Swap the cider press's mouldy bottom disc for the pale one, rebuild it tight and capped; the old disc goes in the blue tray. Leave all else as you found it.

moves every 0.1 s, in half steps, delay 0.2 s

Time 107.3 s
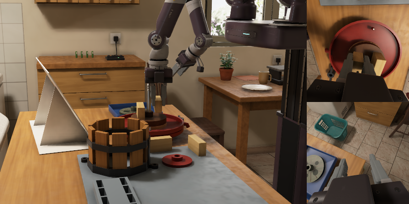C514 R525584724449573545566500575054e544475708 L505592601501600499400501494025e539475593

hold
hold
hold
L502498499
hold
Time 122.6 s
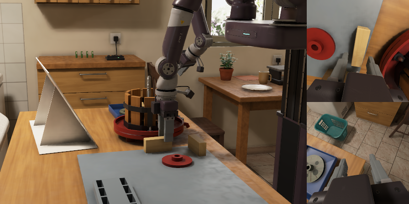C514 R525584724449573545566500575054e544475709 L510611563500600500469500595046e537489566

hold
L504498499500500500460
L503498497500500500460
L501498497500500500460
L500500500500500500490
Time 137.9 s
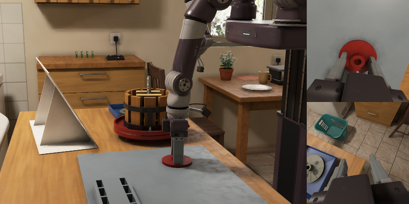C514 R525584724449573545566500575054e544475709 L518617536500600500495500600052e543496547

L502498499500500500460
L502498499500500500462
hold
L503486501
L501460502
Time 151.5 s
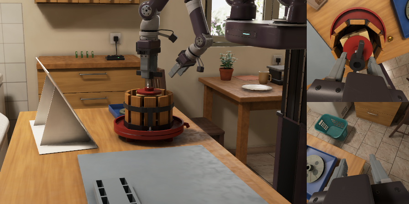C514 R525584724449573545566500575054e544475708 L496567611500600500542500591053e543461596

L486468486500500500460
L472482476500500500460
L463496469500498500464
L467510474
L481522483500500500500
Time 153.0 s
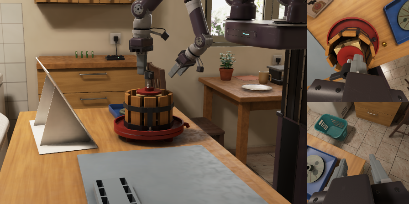C514 R525584724449573545566500575054e544475708 L491566620500600500541500591000e541466600

L567500461
L551500439
L523500428
L498500424
L469500432
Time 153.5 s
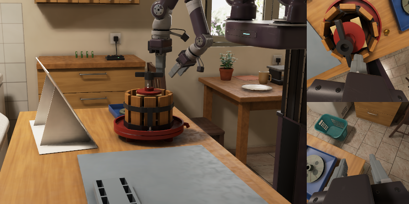C514 R525584724449573545566500575054e544475708 L507567612499600500541500591000e549455598

L449502448
L435502472
L428500496
L435500525
L447500549
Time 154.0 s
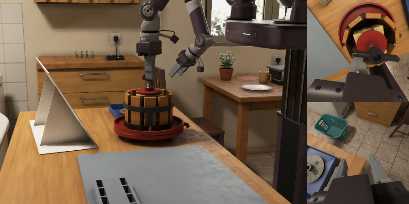C514 R525584724449573545566500575054e544475708 L495567600501600501541499591000e543459590

L470500566
L494500572
L524500568
L548500557
L568500535
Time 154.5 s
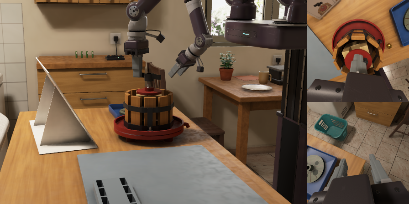C514 R525584724449573545566500575054e544475709 L486568615501600500541500591000e539469597

L576500511
L574500482
L565500456
L543500436
L521500427
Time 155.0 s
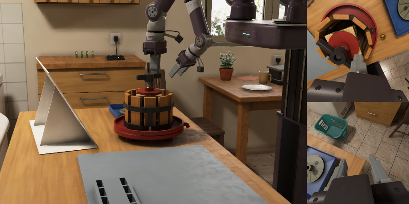C514 R525584724449573545566500575054e544475708 L504568619499600500541500591000e546460602

L491500427
L466502434
L445502452
L432500476
L430500506
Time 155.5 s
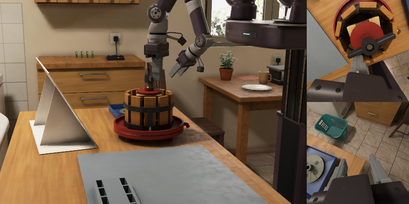C514 R525584724449573545566500575054e544475708 L502569601500600501541499591000e545457591

L435500532
L452500555
L476500568
L504500571
L530500566
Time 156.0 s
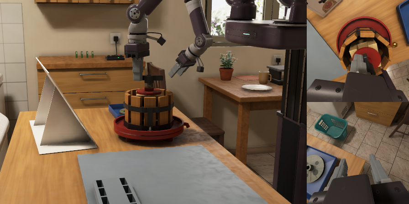C514 R525584724449573545566500575054e544474708 L486570608501600500541500591000e538468593

L554500551
L570500530
L575500503
L572500476
L561500451
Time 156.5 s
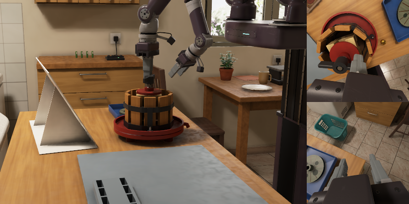C514 R525584724449573545566500575054e544475708 L497570622499600500541500591000e543465602

L540500433
L512500426
L486500426
L459502440
L446502456
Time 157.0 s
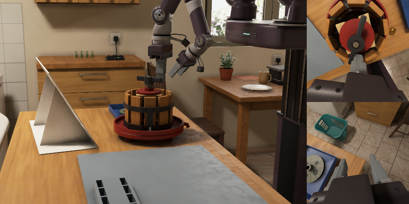C514 R526584724449573545566500575054e544475708 L507571609499600501541500591000e547457595

L463500475
L488498491
hold
hold
hold
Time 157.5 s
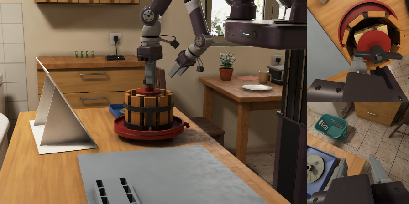C514 R525584724449573545566500575054e544475708 L498571599500600500541500591000e542461589

L469500507
L438500518
L437500537
L454502557
L483502570
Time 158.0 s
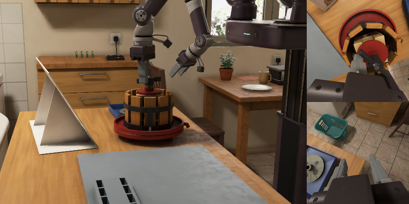C514 R526584724449573545566500575054e544475708 L490571602501600500541500591000e540465590

L511500573
L539498562
L557500547
L570500524
L577500496
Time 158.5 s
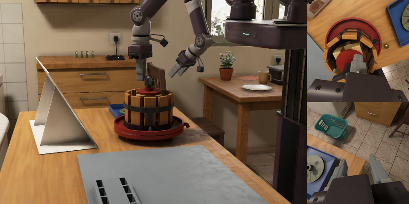C514 R525584724449573545566500575054e544475709 L490572620500600500541500591000e540470600

L571500468
L558500447
L533500431
L507500423
L477500430
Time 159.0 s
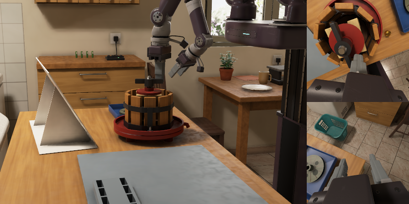C514 R525584724449573545566500575054e544475708 L507572614499600500541500591000e546460600

L456502442
L438502465
L428500490
L430500519
L442500540
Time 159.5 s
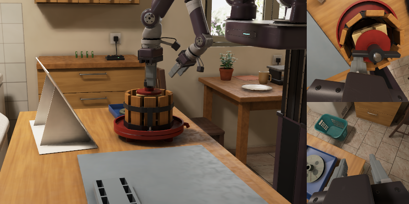C514 R525584724449573545566500575054e544475708 L496573600501600501541499591000e542463590

L466500559
L489500570
L510500562
L524500549
L529498532
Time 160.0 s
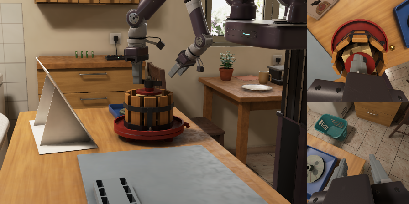C514 R525584724449573545566500575054e544475709 L486574614501600500541500591000e537473597

L528498520
L524500513
L520498508
L518498504
L516498503
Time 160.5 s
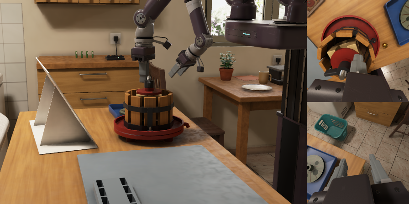C514 R525584724449573545566500575054e544475708 L491574621500600500541500591000e540470602

hold
L511498500
hold
hold
L513498502
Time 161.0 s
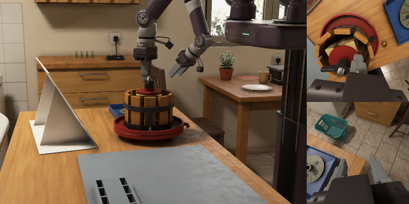C514 R525584724449573545566500575054e544475709 L493574621499600500541500591000e541469602

L519498500
hold
L516500498
hold
hold
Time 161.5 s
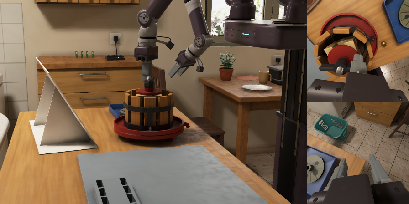C514 R525584724449573545566500575054e544474709 L494574622499600500541500591000e542468603

L495496491
L478490485
L474472486
L485458493500498500540
L498456505500484500540
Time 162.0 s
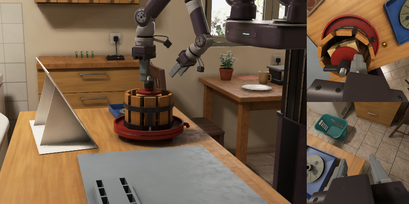C514 R526584724449573545566500575054e544474709 L492573621500600500541500591000e541469602

L512466521500468500528
L527486541500444500500
L538504559500422500500
L541512566500412500500
L541514566500408500500
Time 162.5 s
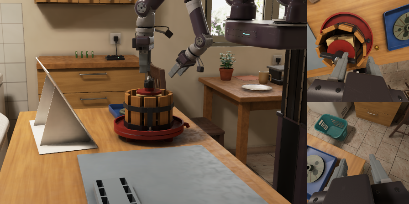C514 R525584724449573545566500575054e544475708 L492565625500600500518500598046e543464603

L540514564501408502500
L542516564503410501500
L541520560502414499500
L537528555502422499500
L524552538501446502500
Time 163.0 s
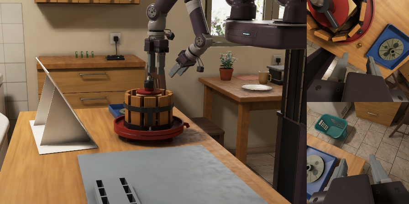C514 R525584724449573545566500575054e544474708 L504569645500600500432500573046e548466614

L513578519501470502500
L506596506
L503604501
L501604497503500501500
L503598497
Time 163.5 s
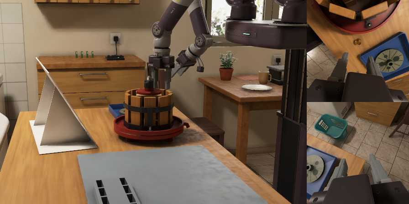C514 R525584724449573545566500575054e544474708 L509586652500600499411501545046e548480622

L501578497
L501554497
L501526497
L501508497
hold
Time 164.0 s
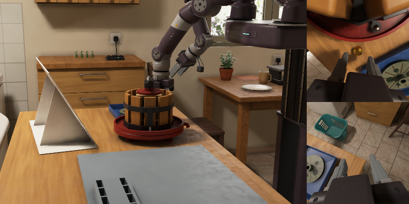C514 R525584724449573545566500575054e544474708 L509610652501600499411501545046e548502622

hold
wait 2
L503522497
L503544497
L503550497
L501542497
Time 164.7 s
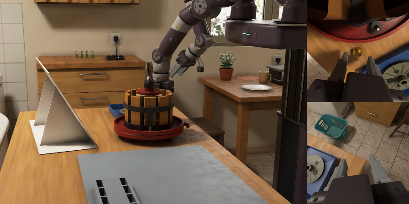C514 R525584724449573545566500575054e544474708 L508612652500600500411500545046e548506622

L503526497
hold
hold
L502498499
hold
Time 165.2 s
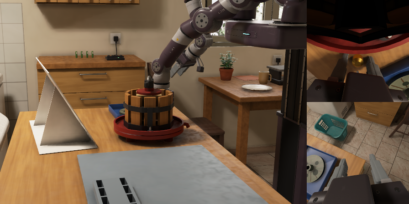C514 R525584724449573545566500575054e544474708 L509621652500600500411500545046e549517621

L502498499500500500460
L502498499500500500460
L504498499500500500460
L503498497500500500490
L503492497500500500490
L501468497500500500490
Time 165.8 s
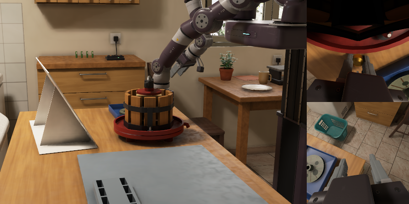C514 R525584724449573545566500575054e544475708 L508621652500600500411500545026e549517621

L501440496
L498414484500504500500
L496398472499506498500
L494390464499506498500
L493390462499506498500
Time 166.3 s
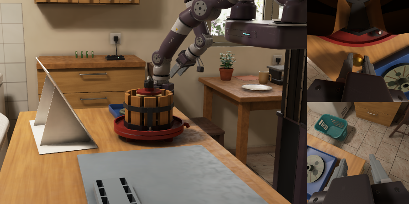C514 R525584724449573545566500575054e544475708 L508610650499600500411499546025e547503621

L492392460497506499500e505410473
L491394458497504499500
L488400449
L485406440
L483414428499498498500
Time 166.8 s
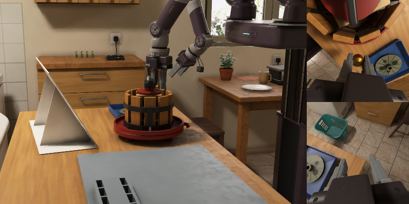C514 R525584724449573545566500575054e544475708 L505582641499600501414499551025e547475614

L479422418499496498500
L479432412497494499500
L480442414497492499500
L484454431497492499500
L487466452
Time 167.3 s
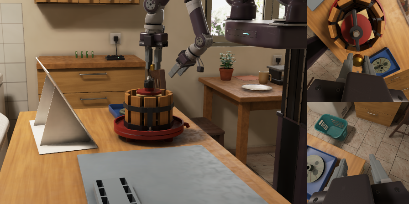C514 R525584724449573545566500575054e544475708 L500562624499600501413499549025e548457601

L494480472
L500492489500498500500
hold
hold
L504518499
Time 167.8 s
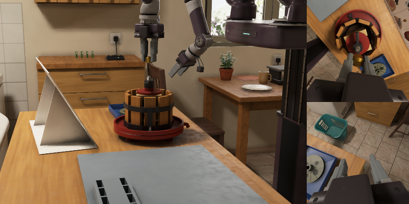C514 R525584724449573545566500575054e544475709 L496553611500600500411500545025e548452594

L504538499
L502546499
L502544499
L502532499
L504520499
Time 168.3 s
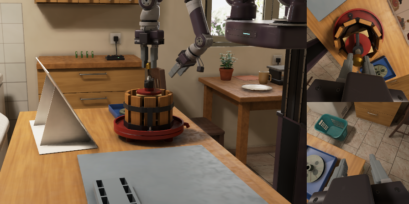C514 R525584724449573545566500575054e544475708 L496560611500600500411501545025e546457595

L504514499
L504514499
L502514499
L502514499
L504508499
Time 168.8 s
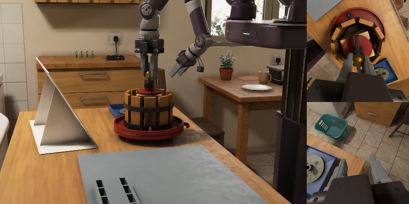C514 R525584724449573545566500575054e544475708 L496567611500600500411500545025e544461596

hold
hold
hold
L502500499
L502494499
hold
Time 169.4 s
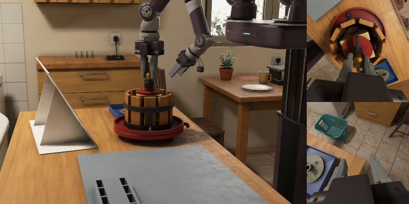C514 R525584724449573545566500575054e544475708 L496568611500600500411500545025e544462596

hold
hold
L504498499
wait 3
L504498499500500500521
hold
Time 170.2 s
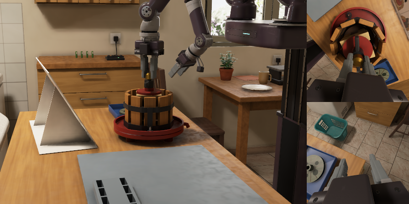C514 R525584724449573545566500575054e544475709 L496568611500600500411500545025e544462596

hold
hold
L503486497
L501458497
L508438497
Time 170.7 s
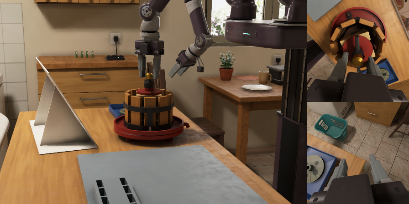C514 R525584724449573545566500575054e544475709 L496568611500600500411500545046e544462596

L523434492
L546446486
L575468477
L596486472
L604492469
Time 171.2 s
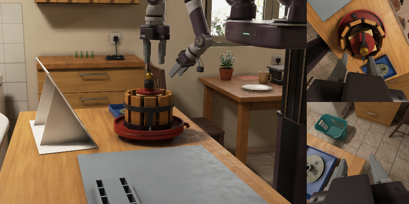C514 R525584724449573545566500575054e544475709 L503554609499600500411499545046e550450594

L597494469
L577496477
L552498484
L524500491
hold
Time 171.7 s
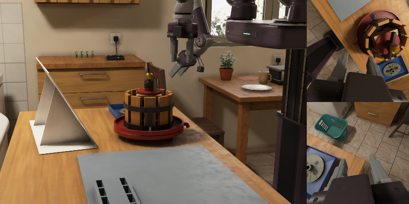C514 R526584724449573545566500575054e544475708 L526552602499600500411499545046e564438590

hold
hold
L504498499
hold
hold
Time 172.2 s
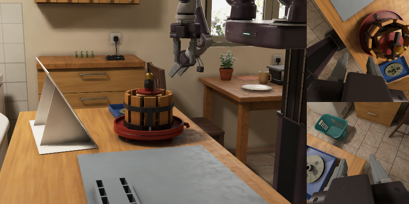C514 R525584724449573545566500575054e544475708 L527552601500600500411500545046e565438589

hold
hold
hold
hold
hold
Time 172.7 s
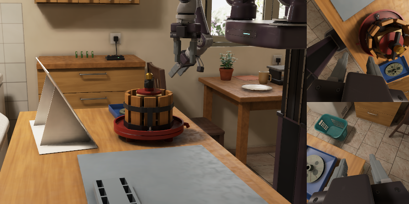C514 R525584724449573545566500575054e544475708 L527552601500600500411500545046e565438590

hold
hold
hold
